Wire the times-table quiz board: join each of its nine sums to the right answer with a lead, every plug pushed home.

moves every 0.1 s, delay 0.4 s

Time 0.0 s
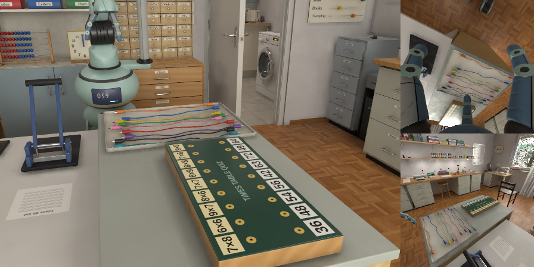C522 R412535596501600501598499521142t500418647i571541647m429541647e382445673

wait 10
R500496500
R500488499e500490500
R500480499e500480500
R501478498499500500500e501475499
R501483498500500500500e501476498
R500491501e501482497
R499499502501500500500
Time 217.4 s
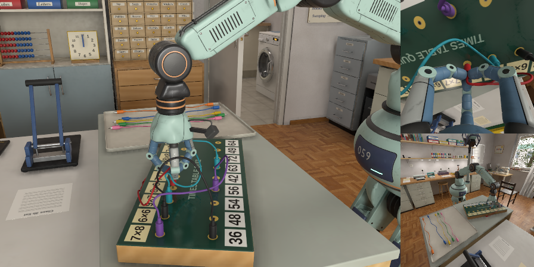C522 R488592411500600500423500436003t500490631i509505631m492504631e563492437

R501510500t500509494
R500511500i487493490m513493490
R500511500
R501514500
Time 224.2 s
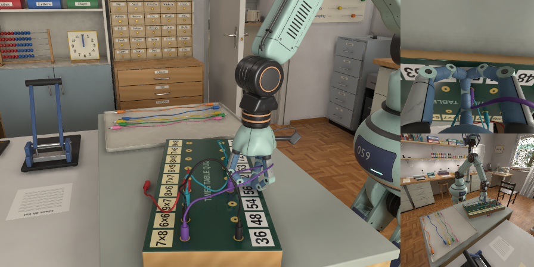C522 R532599412500600499456500410001t500490632i508504632m493500631e580466435

R495482500m506504497
R491483500i500499500m504504498
R487486500i500498500
R486489500m502504498
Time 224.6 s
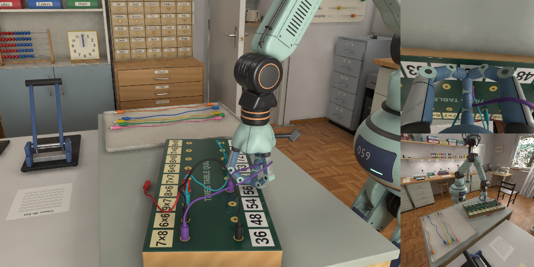C522 R532598412501600500456500410001t500490632i508506633m495502630e580466436

R485491500m502504499
R489495500501500501500m500503500
R494498500i498499499m500502501
Rm499502501
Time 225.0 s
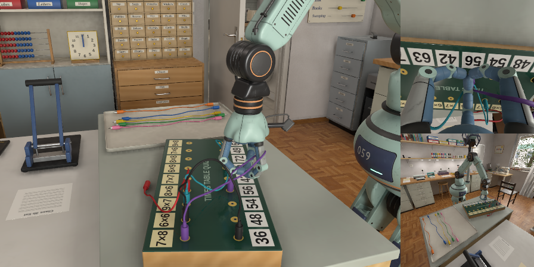C522 R527591412501600500457501410002t500490632i510506633m496505631e581464437

Ri497499498m499502501
Rm498502501
Rm497499502
Rm496498502
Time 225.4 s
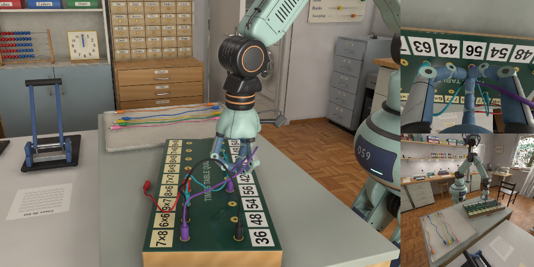C522 R523590412500600501457501410004t500490632i510505633m497508630e580465437

R501500499m498499502
Ri500501500m498498501
Rm499498500
Ri501501501
hold
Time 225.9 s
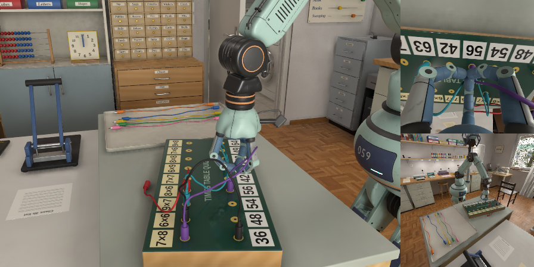C522 R523590412500600501457501410003t500490632i508504632m493507632e580465437

Rt500494501i506503501m495502500
Rt500482500i516509500m485509500
Rt500477504i526515509m475514509
Rt500473512i538522514m469518514
Rt500464513i545526510m469518512
Rt500463509i552530497m467519506
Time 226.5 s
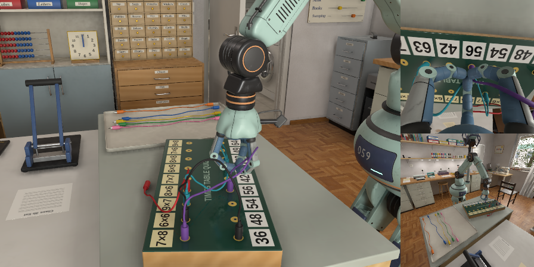C522 R524590412500600501457501410005t500489632i509505633m491505633e580465437

Rt500463503i547527486m469518501
Rt500476500i531518487
Rt500486500i514508493
Ri501500500
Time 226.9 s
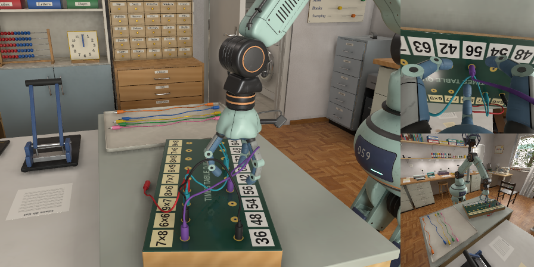C522 R523590412500600501457501410078t500457644i545526646m460523645e580465437

Rt500498500i495496505
Ri491494507
R499496499i489493508
R497490498i489493508
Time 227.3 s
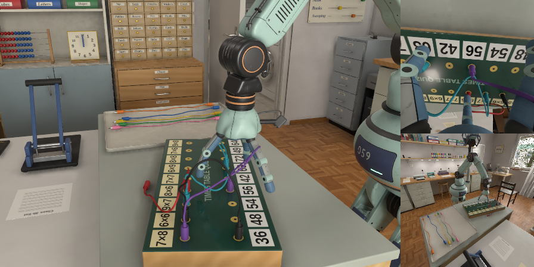C522 R523590412500600501457501410142t500420647i590553634m430541646e580465437

R495484497i490493506
R493481497i491494504
R493480496i493495502
R494479496
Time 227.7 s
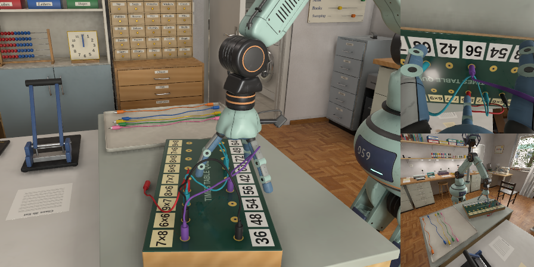C522 R523589412500600501457501410142t500418647i582547641m429541646e580465437

R495477497
R496475497i503501499
R496471497i505502498
R497466496i508503497
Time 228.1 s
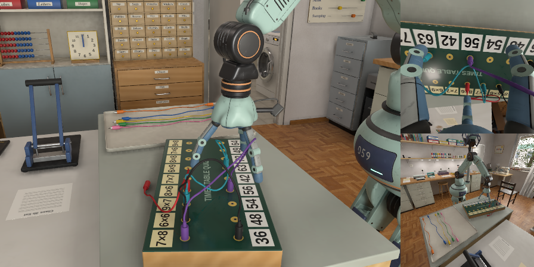C522 R521583411500600501457501410142t500418647i570540648m429541646e582463438

R498462496i510503496
R499460497i511504495
R498469499i504502498
R497477499i500501500
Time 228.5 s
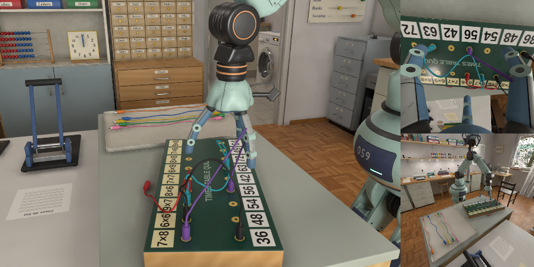C522 R518573409500600502457502410142t500418647i563538650m429541646e584461438

R498484499
hold
hold
hold
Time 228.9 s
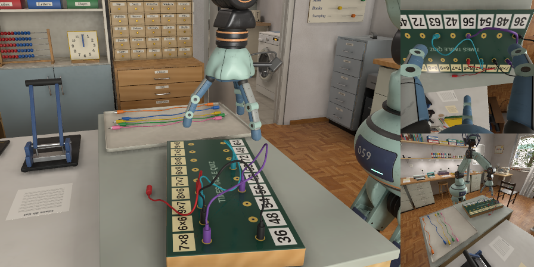C522 R517558408499600501457501410142t500418647i573541646m429541646e588456440

hold
hold
hold
hold
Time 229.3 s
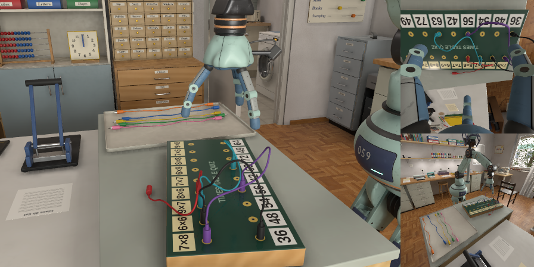C522 R516554408500600501457501410142t500418647i572541646m429541646e589455441

hold
hold
R491500497500505501500
R480499492499510502500
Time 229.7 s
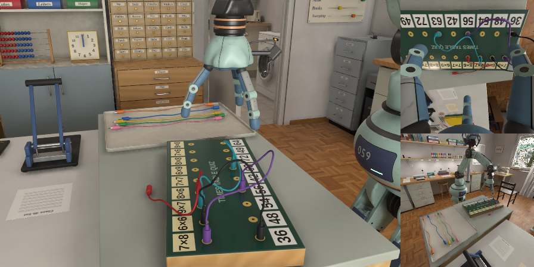C522 R516554408500600501457501410142t500418647i572541647m429541646e589455441

R467500487499517502500
R457500483499523502500
R451500480499525502500
R448500479498526504500
R449501479493527511500
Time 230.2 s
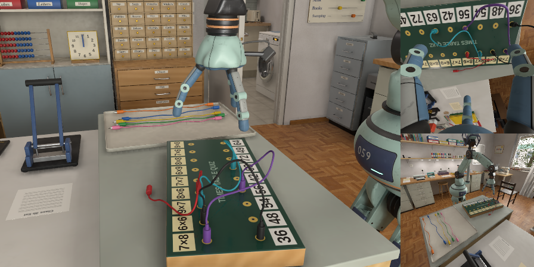C522 R511553405498600500448499415142t500418647i572541647m429541646e587458440

R450500480487527520500
R451499480483526524500
R452502480482525523500
R456513482483522518500
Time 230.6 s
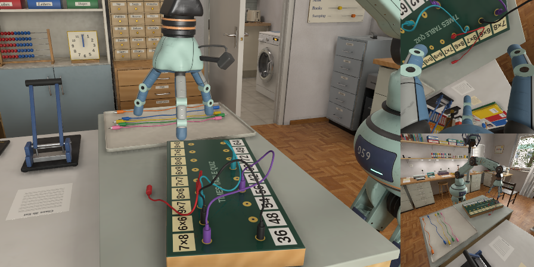C522 R489554396494600499420495441142t500418647i571541647m429541646e573476433

R464523485485517513500
R478534491491510507500
R490539496497504502500
R496534498500500499500
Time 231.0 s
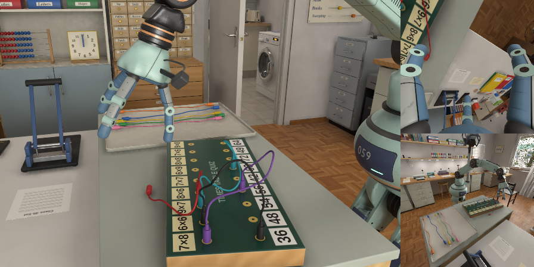C522 R467555387461591485411459481142t500418647i571541647m429541646e570481432

R499528499
R499528499501500498500
R499532499501501498500
R499534499500501498500
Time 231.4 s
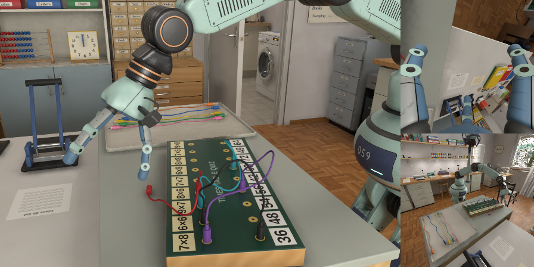C522 R459569384453586482412452497142t500418647i571541647m429541646e566491430

R499532500500500499500
R499528500
R500524500
R501518500
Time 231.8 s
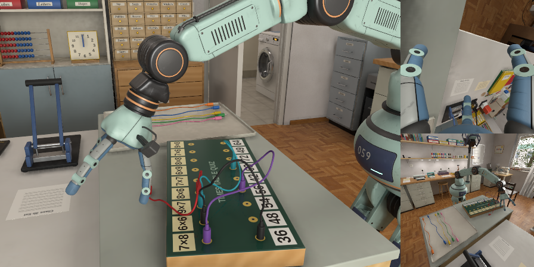C522 R459583383456588483411455497142t500418647i571541647m429541646e563500429

R501512500
R503508500501500499500
R505505500501500498500
R507503500501500497500
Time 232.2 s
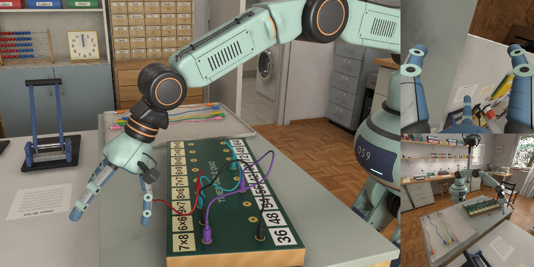C522 R458594383456588483411455497142t500418647i571541647m429541646e561508428

R508502500501500496500
R509503499502500496500
R511503497502500496500
R512503496501500495500
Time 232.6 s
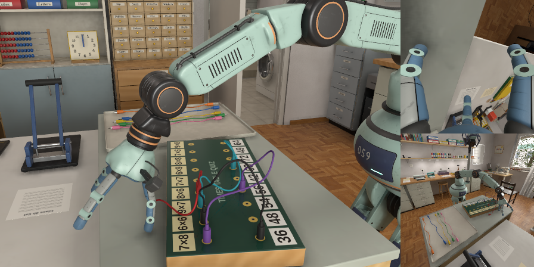C522 R460597384458589484410457496142t500418647i571541647m429541646e561510427

R512503497501500495500
R512503497502500495500
R515504495502500495500t500495498
R518505494502500494500t500490496
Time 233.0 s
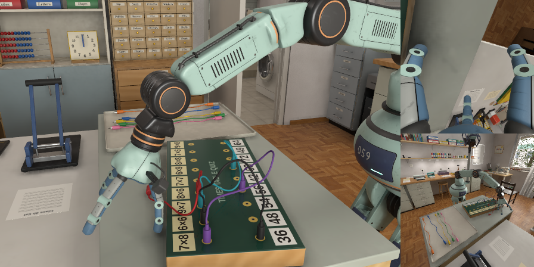C522 R465599383463592486407462495142t500418647i571541647m429541646e561509426

R520505494502501494500t500484494
R520505494502501495500t500480492
R520505494502501495500t500476491
R519505494502501495500t500474489
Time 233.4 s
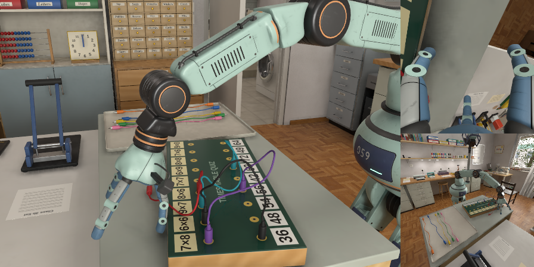C522 R468599382470595488405469494140t500431651i571541647m429541646e561509425

R517505495502502495500t500474488
R515503496t500475488
R512502497501501498500t500477488
R509500498t500479489
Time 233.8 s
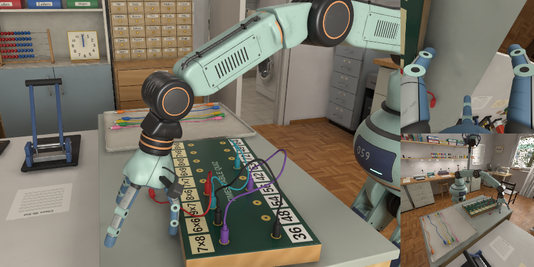C522 R474601381476597491404475492140t500430651i571541647m429541646e562510424

hold
Rt500485492
R504498501500500498500t500489494
Rt500491495
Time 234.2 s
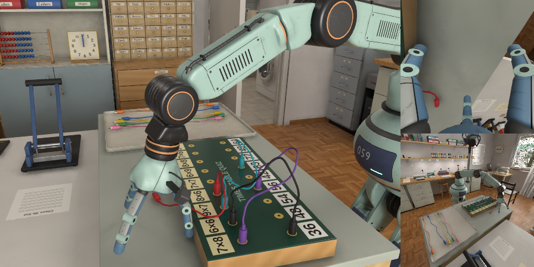C522 R478603379480598493402479493142t500416645i571541647m429541646e563510422

Rt500493496
Rt500495497
Rt500497499
Rt500499500
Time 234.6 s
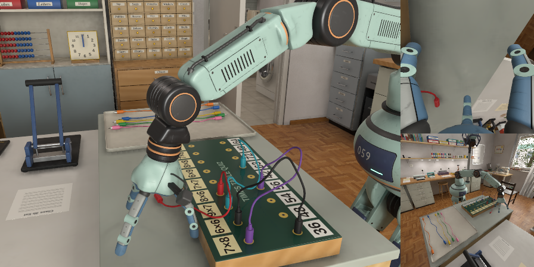C522 R479603379479598493402479494142t500410643i571541647m429541646e563509422

Rt500500501
Rt500502501
R498498500500499500500t500516503i490494500m510494500
R492494498499499501500t500519503i489494500m511494500
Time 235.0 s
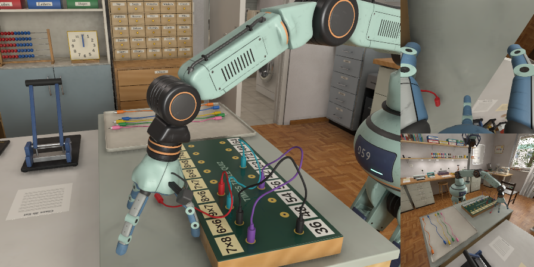C522 R479603379480598493402480494142t500410643i571541647m429541646e563509422

R490487498498500501500t500516502i490494500m510494500
R493477498t500510500i491495499m509494499
R497468499500500499500t500506500i491494500m510494500
R499465500500500498500t500505500i490494500m510494500
